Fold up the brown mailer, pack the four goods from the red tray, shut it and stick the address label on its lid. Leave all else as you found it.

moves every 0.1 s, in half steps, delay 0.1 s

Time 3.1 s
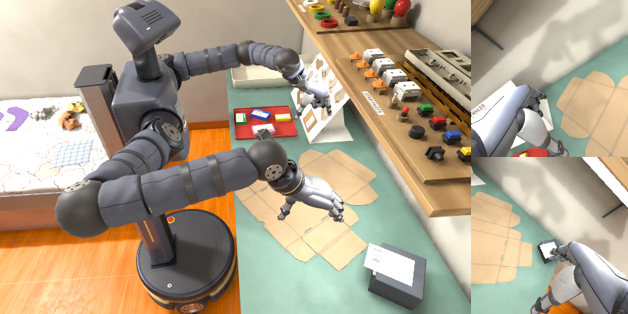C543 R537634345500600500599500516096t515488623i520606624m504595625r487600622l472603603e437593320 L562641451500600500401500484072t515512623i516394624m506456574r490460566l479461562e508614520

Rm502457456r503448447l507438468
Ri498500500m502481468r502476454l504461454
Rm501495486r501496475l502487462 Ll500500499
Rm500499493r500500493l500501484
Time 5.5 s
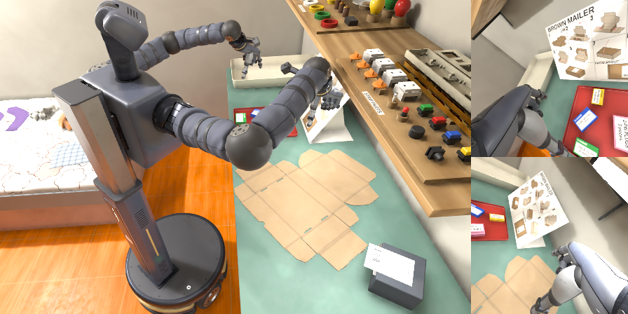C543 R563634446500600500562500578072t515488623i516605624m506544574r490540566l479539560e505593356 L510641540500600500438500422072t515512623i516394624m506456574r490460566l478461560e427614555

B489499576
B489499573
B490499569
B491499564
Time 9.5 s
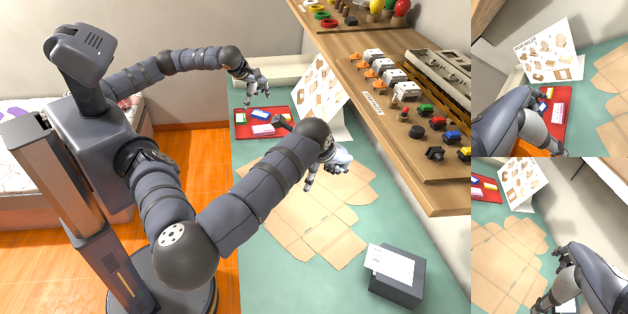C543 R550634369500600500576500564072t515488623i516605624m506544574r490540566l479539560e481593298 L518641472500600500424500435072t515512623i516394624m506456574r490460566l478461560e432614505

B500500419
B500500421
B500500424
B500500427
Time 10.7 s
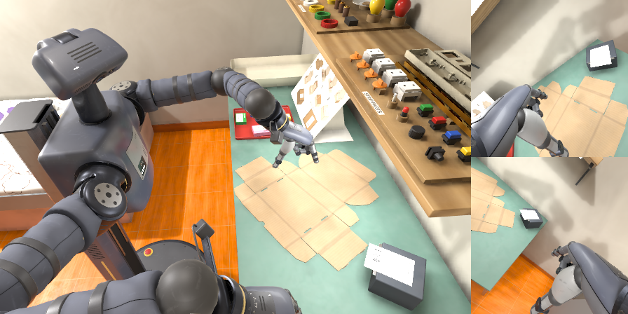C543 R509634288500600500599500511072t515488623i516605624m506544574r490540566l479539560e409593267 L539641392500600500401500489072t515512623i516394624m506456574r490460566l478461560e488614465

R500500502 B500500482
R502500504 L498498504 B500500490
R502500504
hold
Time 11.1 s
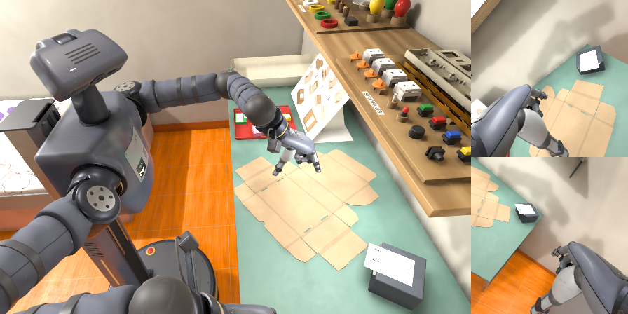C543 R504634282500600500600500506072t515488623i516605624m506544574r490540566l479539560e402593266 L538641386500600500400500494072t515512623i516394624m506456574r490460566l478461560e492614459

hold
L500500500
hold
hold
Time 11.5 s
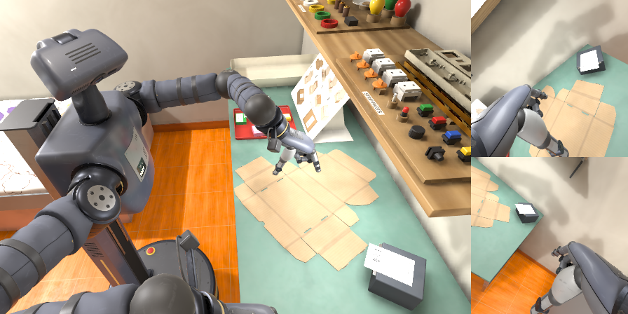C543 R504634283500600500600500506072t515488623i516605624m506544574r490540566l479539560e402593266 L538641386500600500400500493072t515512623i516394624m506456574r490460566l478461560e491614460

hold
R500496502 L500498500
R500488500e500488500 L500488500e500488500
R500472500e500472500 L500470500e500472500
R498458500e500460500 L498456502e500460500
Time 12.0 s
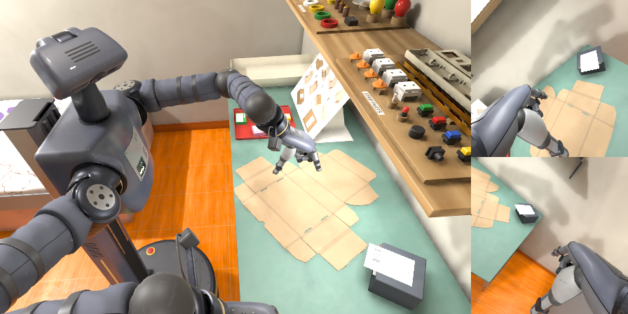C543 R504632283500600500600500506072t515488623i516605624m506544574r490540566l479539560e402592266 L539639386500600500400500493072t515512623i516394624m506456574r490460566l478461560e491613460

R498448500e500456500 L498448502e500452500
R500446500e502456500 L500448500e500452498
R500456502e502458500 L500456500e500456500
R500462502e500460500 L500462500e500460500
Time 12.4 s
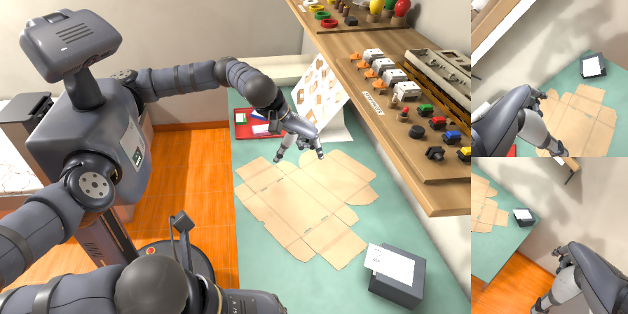C543 R504621283500600500600500506072t515488623i516605624m506544574r490540566l479539560e402583266 L538628386500600500400500493072t515512623i516394624m506456574r490460566l478461560e491603459

R500460500e500460500 L500460500e500460500
R500460500e500460500 L500460500e500460500
R500464500e500460500 L500464502e500462502
R500476500e498464500 L500476502e500470504
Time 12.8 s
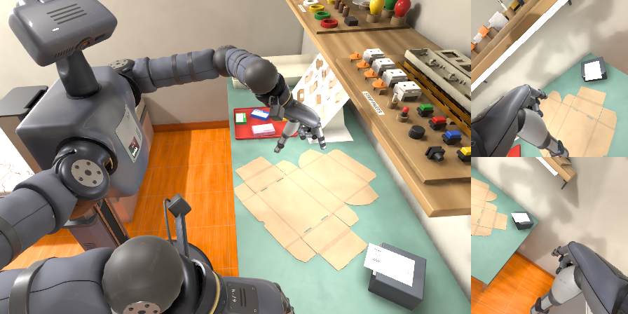C543 R504612283500600500600500506072t515488623i516605624m506544574r490540566l479539560e402574266 L538619386500600500400500493072t515512623i516394624m506456574r490460566l478461560e491594459

hold
L500500500
hold
hold
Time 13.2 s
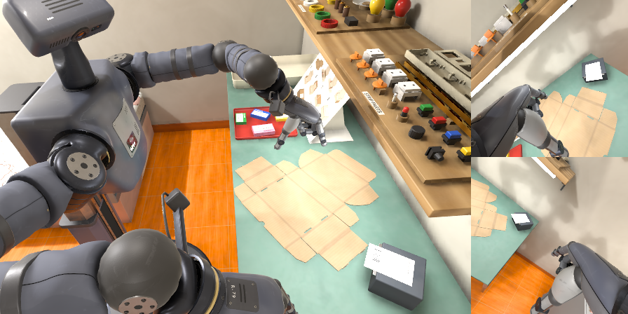C543 R504610283500600500600500506072t515488623i516605624m506544574r490540566l479539560e402570266 L538618386500600500400500493072t515512623i516394624m506456574r490460566l478461560e491591460

R498498502
R500510506 L496504508t500495501i500505501
R510550514496496500500 L493522530500502502500t500488501i500511501
R519588523494492500500 L490538550500504502500i500512501
R523602527492490500500 L490546558500506504500t500487500i500514500
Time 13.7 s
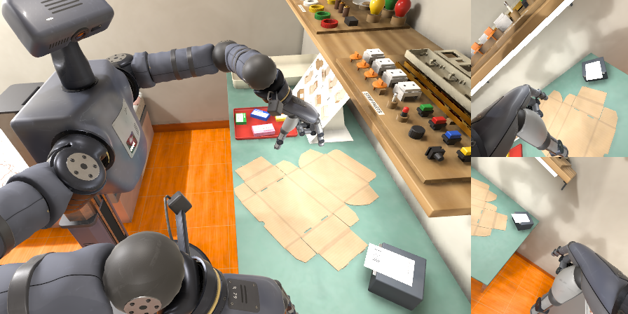C543 R505615284500600499600500508072t515488623i516605624m506544574r490540566l479539560e403570266 L537619389500600500400500494064t515507624i516400625m506456574r490460566l478461560e491592463

R523600529492490500500 L488546558t500487500i500513500
R527594533492490500500 L486544557500504504500t500493501i500507501
R531588539494490500500 L486542557500506504500t500497500i500502500
R540580547494490500500 L486542557500506504500t500496500i500504500e480526559
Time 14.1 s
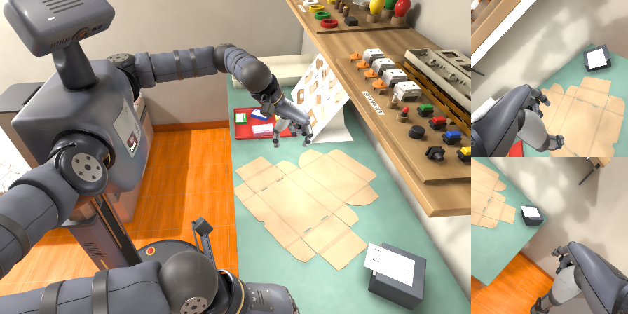C543 R509634289499600494599501514072t515488623i516605624m506544574r490540566l479539560e412576263 L535628400498600500400498497042t515493624i516415625m506456574r490460566l478461560e489600476

R546568554492492500500 L488544556500504504500t501482498i501518498m500500498r500499498l501499498e476524561
R548554556492492500500 L488546556500504504500t499501500i499501500m500500499r500500499l501500499e474520559
R550544558492490500500 L486546557500504504500t499501500i499497500m500500501r500500501l501500500
R554538562492490500500 L486542557500504502500m500500501l500500501
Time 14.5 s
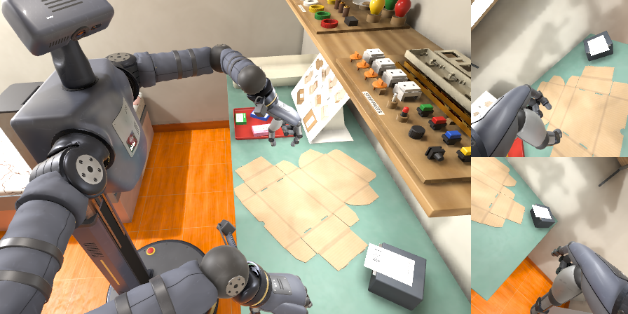C543 R520652301499599489598503522072t515488623i516605624m506544574r490540566l479539560e427599260 L532639414495600500400495501025t516482624i516427625m506456573r490460565l479461559e484605490

R558532568492490500500 L488542558500504502500t500501500
R563528576492490500500e592592557 L488544558500506504500
R567524582492490500500e592568563 L486546559500506504500
R569524582492490500500 L486544559500504504500
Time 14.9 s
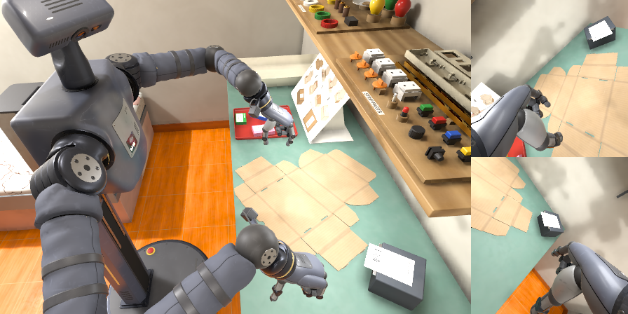C543 R532660315500599483596505529072t515488623i516605624m506544574r490540566l479539560e446626270 L529649426493600501400493505036t515488624i515418625m506456574r490460566l479461560e476610502

R567524580492490500500 L486544557500504504500
R567524580492490498500 L486544555500504502500
R567524580494490498500 L488544556500504502500
R567524580494490500500 L488544556500506504500
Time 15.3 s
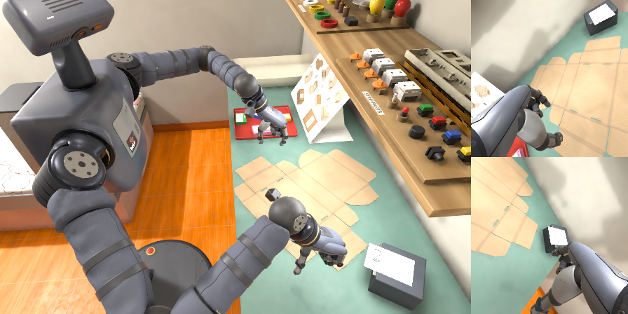C543 R547665333500597477593508536072t515488623i516605624m506544574r490540566l479539560e465635286 L525659438491600501401491508036t515488624i515418625m506456574r490460566l479461560e467614512

R567524578492492500500 L486544557500506504500
R567524578492492498500 L486544557500504502500
R567526580494490498500 L488542554500504502500
R567526578494490500500 L490544550500504504500
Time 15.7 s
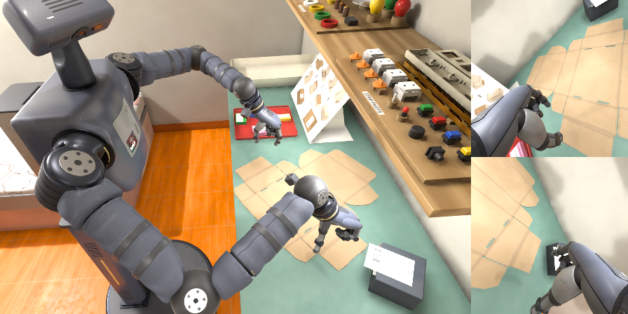C543 R560670348501596472591511541072t515488623i516605624m506544574r490540566l479539560e479638304 L523667449488599501401488512036t515488624i515418625m506456574r490460566l479461560e457617520

R563528572494490500500 L492546542500504504500e473502517
R554538560496492498500 L497550532e480504511
R544550544498496498500 L501554524e488510504
R527566525500498498500 L505558514
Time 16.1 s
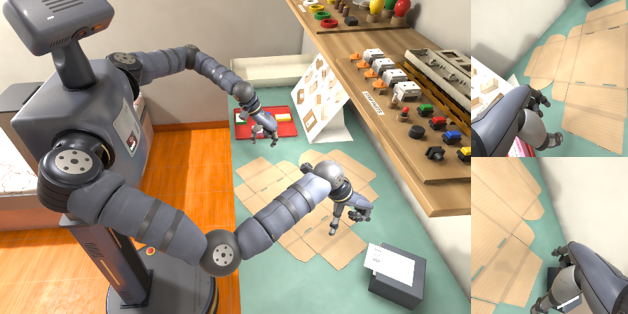C543 R576677366503594467587514547072t515488623i516605624m506544574r490540566l479539560e489635324 L521679460486599502402486515036t515488624i515418625m506456574r490460566l479461560e450618524

R514566509 L506550508
R506542500 L502528502
R502512498
hold
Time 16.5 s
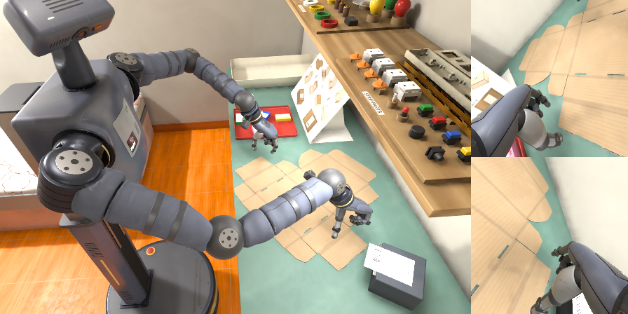C543 R580688370504594466587514548072t515488623i516605624m506544574r490540566l479539560e490637332 L522689463486599502402486515036t515488624i515418625m506456574r490460566l479461560e450621523

R498500498500500500500
hold
L502500500
hold
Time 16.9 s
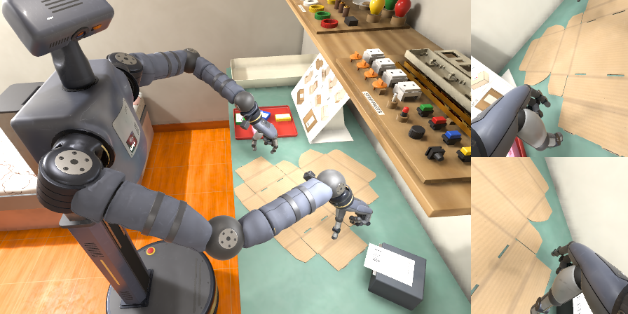C543 R580689370504594467587513548072t515488623i516605624m506544574r490540566l479539560e490637332 L522689463486599502402486515036t515488624i515418625m506456574r490460566l479461560e450621523

R500500498
hold
hold
R500516492500490500500 L498516496
R499530486500482500500 L496532494
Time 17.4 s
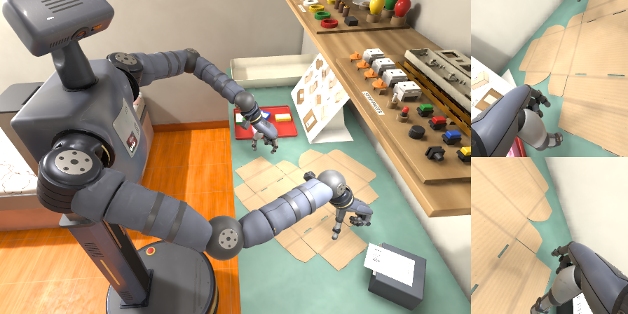C543 R580689370504594467587513548072t515488623i516605624m506544574r490540566l479539560e490637332 L522689463486599502402486515036t515488624i515418625m506456574r490460566l479461560e450621523

R500534488500488500500 L498534494
R500526496 L500526498
R500522502 L498522500
R500518502 L498518502
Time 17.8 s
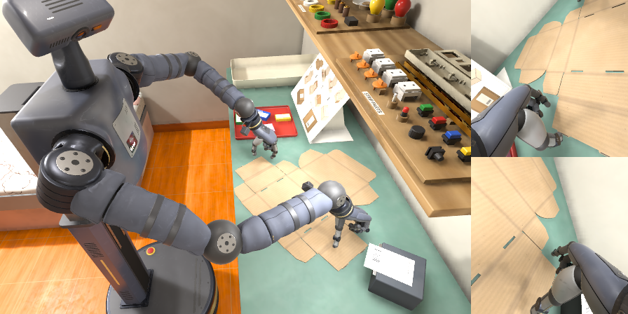C543 R580695367507594467582513555072t515488623i516605624m506544574r490540566l479539560e488639331 L522695461486599502402486515036t515488624i515418625m506456574r490460566l479461560e450624522

R498510500
L500502500
hold
hold
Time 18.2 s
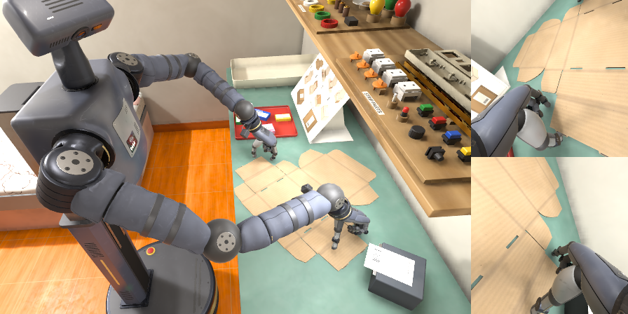C543 R580698368507594467582513555072t515488623i515606624m506544574r490540566l479539560e488640332 L521698462486599502402486515036t515488624i515418625m506456574r490460566l479461560e450625521

R482502491500502500500i500499500 L494502494
R461502479500504500500 L488502490500502500500
R449500474502506502500e472522441 L488502494500506500500
R449500476502508502500i500498501e474516445 L492502500502510500500
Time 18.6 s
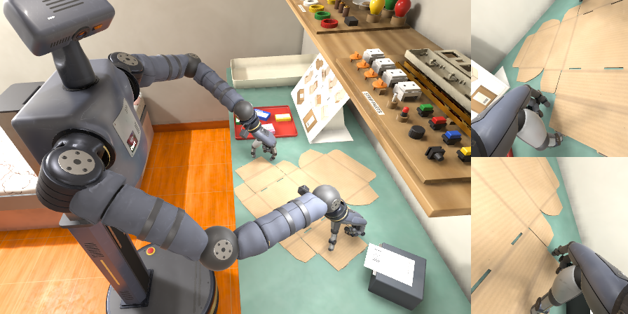C543 R576698366507594467583513554072t515488623i515606623m506544574r490540566l479539560e485643327 L520698461487599502402487515036t515488624i514418625m506456574r490460566l479461560e450625522

R451502480502508502500 L496502506500512502500i501501501
R451502482502508502500 L496502508500512502500
R449500482502508504500i500497501 L496504508500512500500
R449500482502508504500 L494504508500512500500
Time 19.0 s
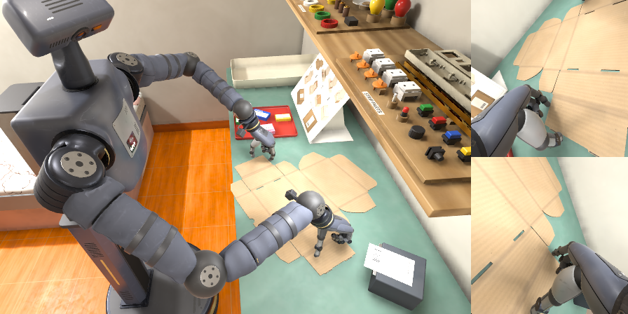C543 R565698361504595469586512549072t515488623i515606623m506544574r490540566l479539560e479646315 L519697462487599503404487523037t515488624i515417626m506456574r490460566l479461560e449624523

R449500482504508504500 L494504506500512502500i500503500
R449500482504508504500 L494504506500512502500i500504499
R451500484504508504500 L494504506500512502500
R451500484504506504500i501499500 L496504504502512502500i501504499
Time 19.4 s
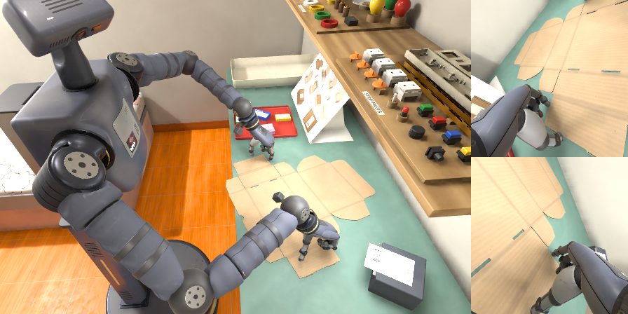C543 R554698357500596471589513544071t515488623i515605624m506544574r490540566l479539560e472649307 L519697463488599504406487532037t515488624i515417626m506456574r490460566l479461560e447623524

R449500484504506504500 L496502504502514502500
R449500484506508504500 L496502504500514502500
R449500484506508504500 L496502502500512500500
R449500486508508504500 L496502500500512500500i500502501
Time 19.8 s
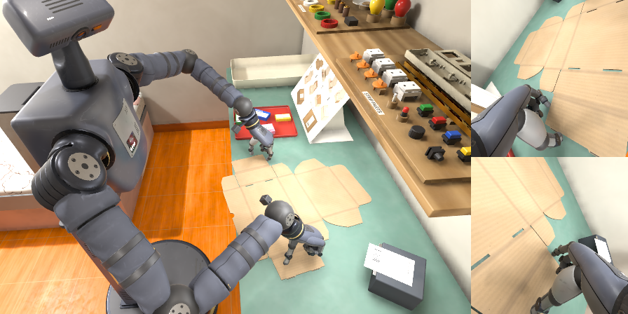C543 R542698354497597475591513540071t515488623i515605624m506544574r490540566l479539560e465651299 L518698464488599506410486541036t515488624i516419625m506456574r490460566l479461560e447622524

R449500486508508506500i501498501 L496502500500512502500i500501501
R449502486508508506500i500496501 L496502500500512502500
R453502486506506504500i500495501e471492469 L496504498500512500500
R458502488506506504500i500494502 L496504498500512500500
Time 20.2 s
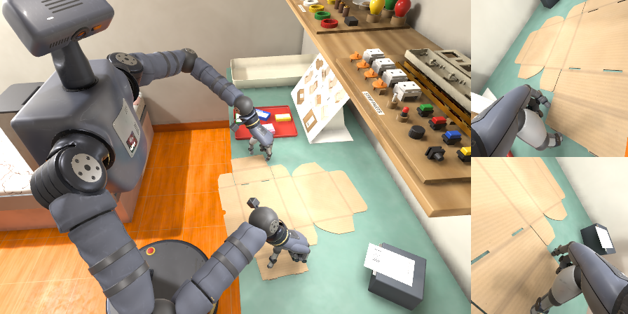C543 R533698351494598480592513536071t515488623i516605624m506544574r490540566l479539560e457651292 L518698464488599507413486548035t515488624i515419626m506456574r490460566l479461560e447621525

R462502491506506504500i500494502 L496504500500514502500
R466502491508504504500i500493502 L496502498500514502500i501500500
R466502491508504504500i500492502 L496504496502512502500e506490500
R466502491506504506500 L496504494502512502500
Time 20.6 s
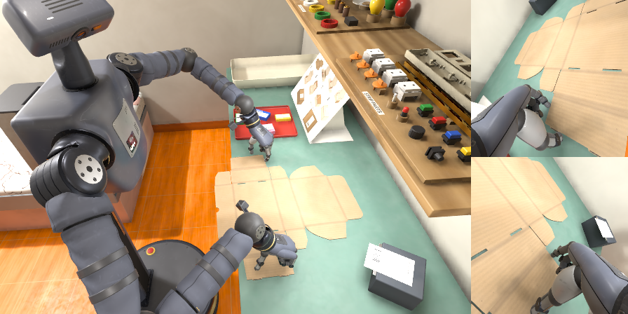C543 R523698349491599487594513532070t515488623i515601625m506544574r490540566l479539560e451649286 L517698464489599507419487557035t515488624i515419626m506456574r490460566l479461560e447621525

R464502491506504506500i501494501 L496502494500514502500i500499500
R464504491506506504500 L496502494500514500500
R466504493508506504500 L498504494500512500500
R470498493506504504500 L498498494500512502500
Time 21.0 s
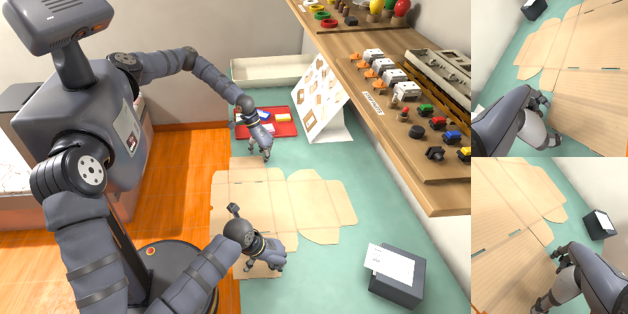C543 R515697347489599493595513529068t515488623i515597626m506544574r490540566l479539560e445647281 L516698463490599509425487565035t515488624i515419625m506456574r490460566l479461560e448620525

R486472495504502504500i500496501 L504472496i501498500
R508448498i500500501 L514446499
R512458500i499509498 L512458500
Ri499510497 L504484500
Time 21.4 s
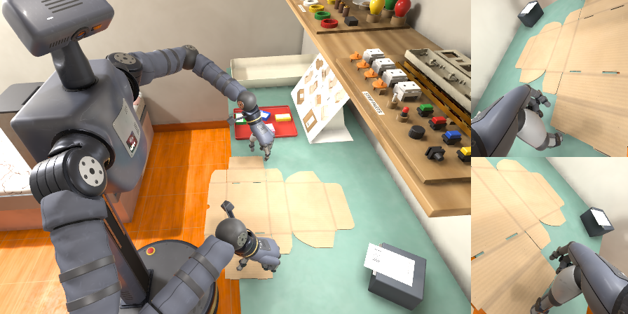C543 R512692346487599497595514528066t515488623i516594627m506544574r490540566l479539560e444644278 L517692462490599509428486568036t515488624i515418625m506456574r490460566l479461560e448618525

Ri500508497
Li500501500
B499500500
B490500500
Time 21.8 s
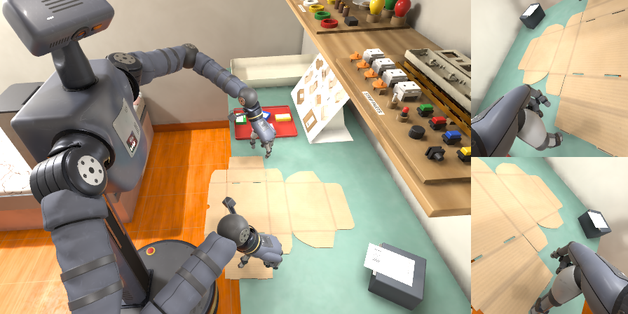C543 R512690346487599496595514528069t515488623i515600625m506544574r490540566l479539560e444644278 L518690462490599509428486568036t515488624i515418625m506456574r490460566l479461560e449617525

B476500500
B465500500
B465500500
B474500500
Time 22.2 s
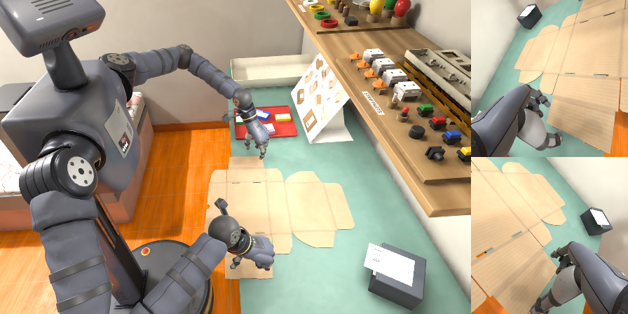C543 R504690346486599496595514528069t515488623i516601625m506544574r490540566l479539560e436644278 L510690461489599509429486568036t515488624i515418625m506456574r490460566l479461560e440617524

hold
hold
hold
hold
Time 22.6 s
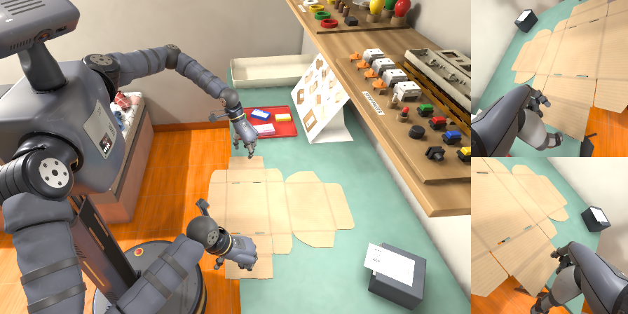C543 R496690345487599496595514528069t515488623i516601625m506544574r490540566l479539560e429644277 L502690461490599509428486568036t515488624i515418625m506456574r490460566l479461560e433617524

hold
hold
hold
hold
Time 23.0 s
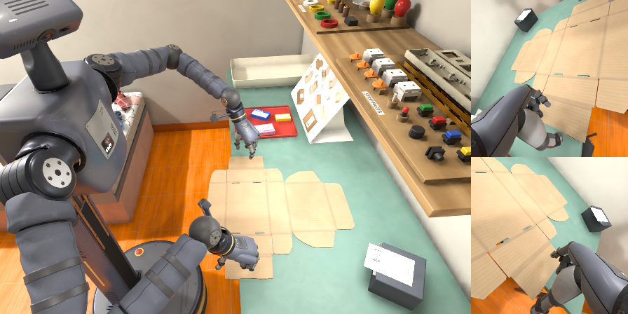C543 R496689345487599496595514528069t515488623i516601625m506544574r490540566l479539560e429644277 L502689461490599509428486568036t515488624i515418625m506456574r490460566l479461560e433617524

R518500499512504506500 L494502486500508498500
R530496499524510511500 L481502471500516494500
R536494499530512513500 L477502463500518492500
R538496501530512511500 L479502463500518494500
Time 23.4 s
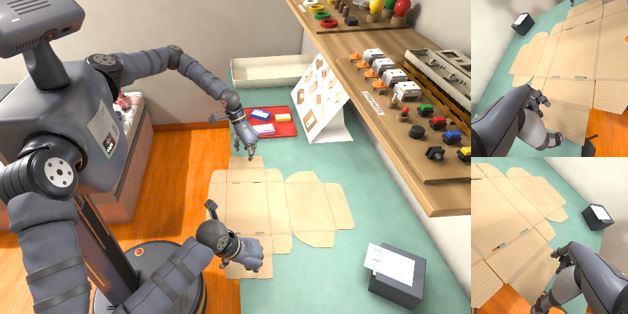C543 R500690345482598506595516526069t515488623i516601625m506544574r490540566l479539560e430644278 L501690458492599510432488573036t515488624i515418625m506456574r490460566l479461560e433617524

R540498501530512511500 L483504465500518494500
R538498501530512511500 L481504467498518494500
R538496501530512511500 L479504467498518494500
R536496501530512511500 L479502465500518494500
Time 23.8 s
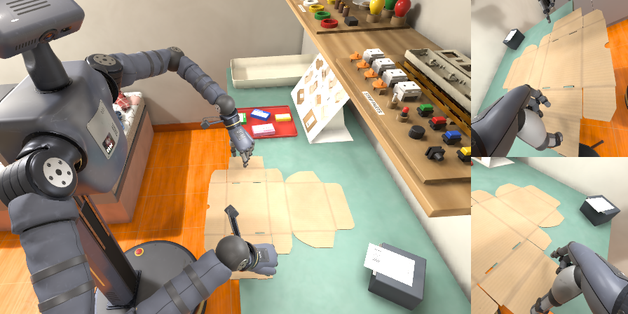C543 R507689346476593527596519522069t515488623i516601625m506544574r490540566l479539560e432645280 L497691451498599510441491580036t515488624i515418625m506456574r490460566l479461560e434619523

R536498501530512513500 L481502465500518494500
R536500501530512513500 L481504467500518492500
R536498501530512511500 L481504467498516494500
R536498501528512511500 L479504467498518494500
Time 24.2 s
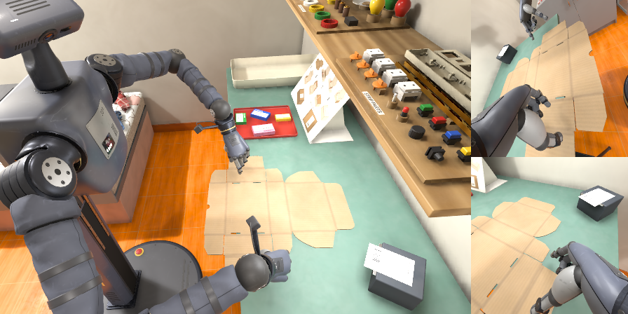C543 R516688348470580552596524517069t515488623i516601625m506544574r490540566l479539560e435648284 L493691443505599510454494588036t515488624i515418625m506456574r490460566l479461560e435621522

R536498501528512511500 L479504467500518494500
R534500501530512513500 L481502465500518492500
R534500501530512513500 L481502465500518492500
R536500503528512511500 L479504467500518494500e514502490
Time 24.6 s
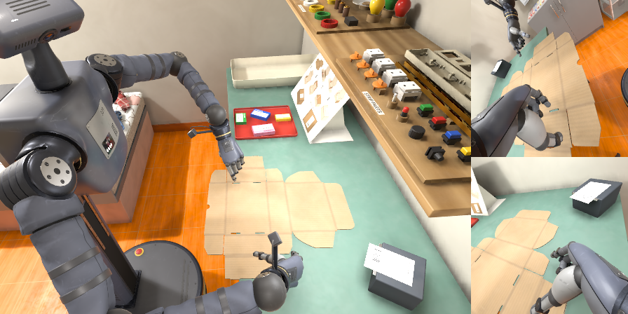C543 R524687349469563572594529515069t515488623i516601625m506544574r490540566l479539560e438652289 L489692435512599508466497594036t515488624i515418625m506456574r490460566l479461560e437623520

R536500503528514511500 L479504467500518494500
R534500503530514513500 L481502467498518494500
R534500503530512513500 L481502467498518494500
R534502503528512511500 L481504467500518494500
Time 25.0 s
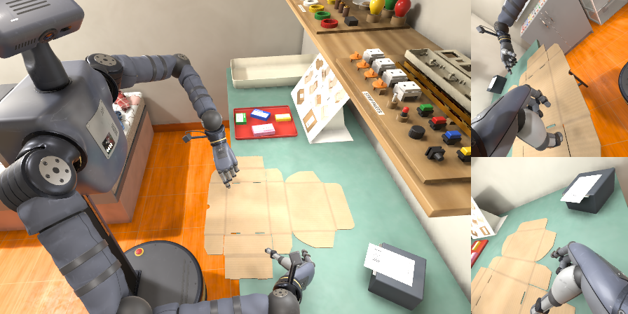C543 R531686349472545585593534513069t515488623i516601625m506544574r490540566l479539560e443654296 L485693428517598506477498597036t515488624i515418625m506456574r490460566l479461560e440624518

R536502503528512511500 L479504467500516494500
R534502503530512513500 L479504467500516494500
R534500505530512513500 L481504467500518494500
R532500507526512511500 L483504469500518494500
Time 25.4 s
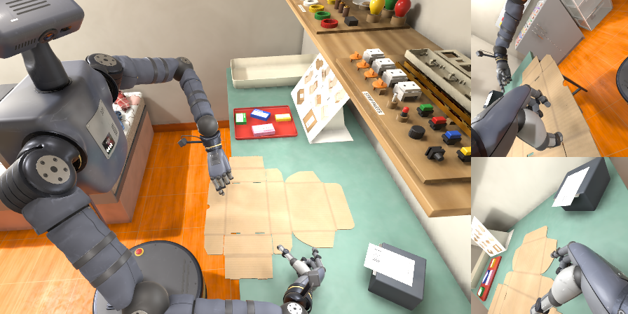C543 R540685351477518596590541514069t515488623i516601625m506544574r490540566l479539560e450655305 L480694420523597503492499600036t515488624i515418625m506456574r490460566l479461560e442626515

R518500513516508505500 L489514480498510496500
R505500516 L496526494
R498498510500500500500 L498532500
L498534500
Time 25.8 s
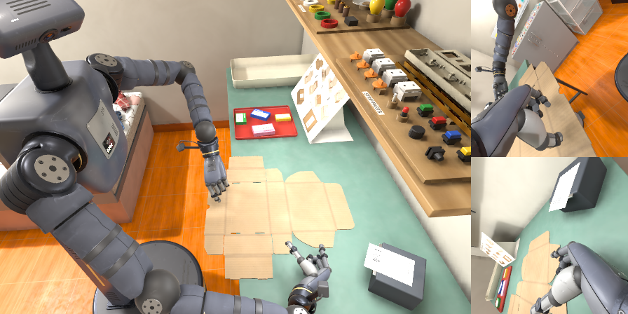C543 R545685353482504598589543514069t515488623i516601625m506544574r490540566l479539560e454655310 L478696415526597500500500600036t515488624i515418625m506456574r490460566l479461560e444629512

L500534500
R502502506 L500532500
R501502534 L500520500
R500500566 L500508502t502499500
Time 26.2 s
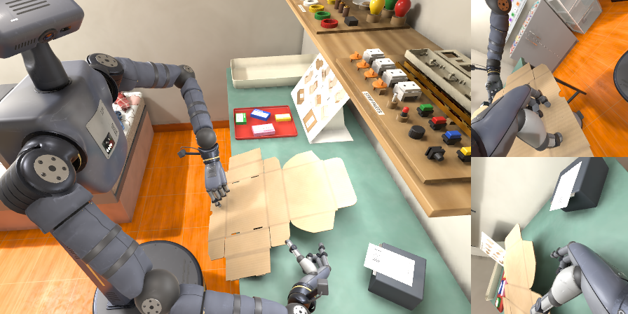C543 R545685354482505598589543514069t515488623i516601625m506544574r490540566l479539560e454655311 L478704415526597500500500600036t514489624i515419625m506456574r490460566l479461560e443632511

R499500582
R501498576 L500498502
R500500546 L500488500
L502474500t500501500i499499500
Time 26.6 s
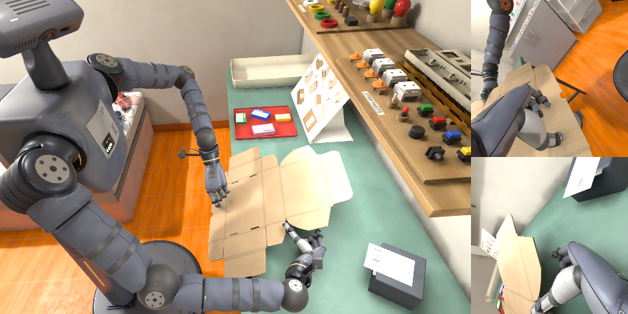C543 R545685370482505598589543514069t515488623i516601625m506544574r490540566l479539560e453659316 L478705415526597500500500600035t515488624i515419625m506456574r490460566l479461560e443633511

R500500500 L508460500500500496500
L516454497500500492500i500499500
L536462499501500482500t499501500
L556474500501500470500
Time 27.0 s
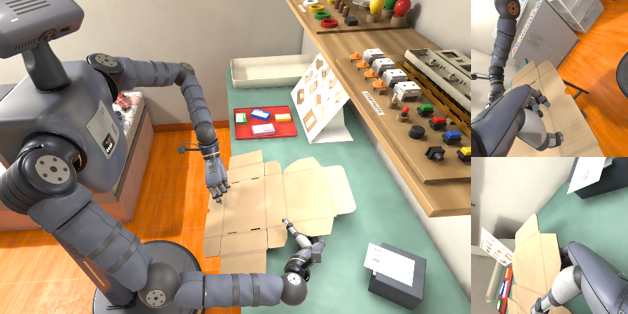C543 R545685372482505598589543514069t515488623i516601625m506544574r490540566l479539560e452659317 L480697415528596500500500600036t516489624i515418625m506456574r490460566l479461560e443630512

L568482500499500464500
L566492502499502464500
L552506504501500464500
L536520507501500464500
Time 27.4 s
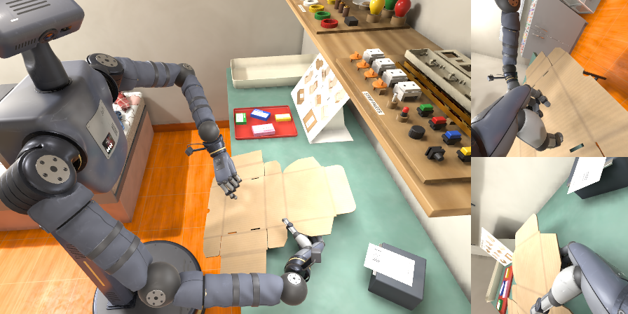C543 R545685372482505598589543514069t515488623i516601625m506544574r490540566l479539560e452659317 L494693416551586500500500600037t515489624i515418625m506456574r490460566l479461560e443631511

L524530509499500468500
L518534509499500474500
L510540508
R500496498500500498500m501499500 L506544506
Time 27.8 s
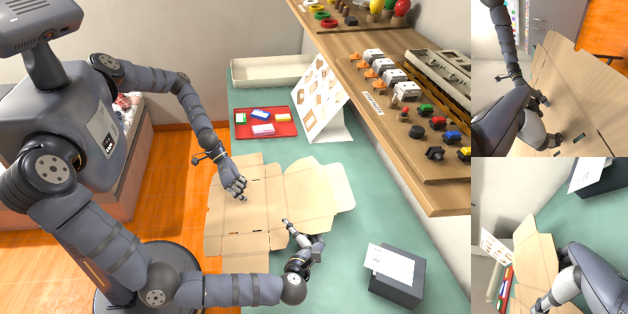C543 R544685372482505598589543514070t515488623i516601625m506544575r490540566l479539560e452659317 L501697417569572500500500600037t514489624i515417625m506456574r490460566l479461560e437641511

R492478494496494488500m501499499e489500476 L504538504t503500500
R482460493489488480500 L502528506502498502500
R486470497492492486500 Lt506499501i503500501
Ri500504499 L502526506t507499501
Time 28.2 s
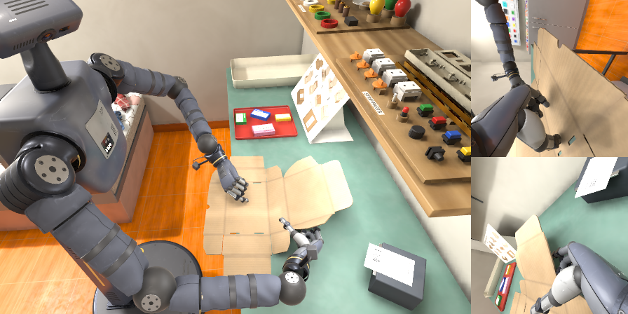C543 R542680370478510597592536517070t515488623i515602625m507543574r490540566l479539560e451659313 L502699417572569499500502600038t511490624i513417625m506456574r490460566l479461560e435644510

Ri500504498 Lt508499501i504500501
R504502502i500504498 Lt509499500i504499501
Ri500504499m499500500 Lt510499500i505499501
R494492500498496494500
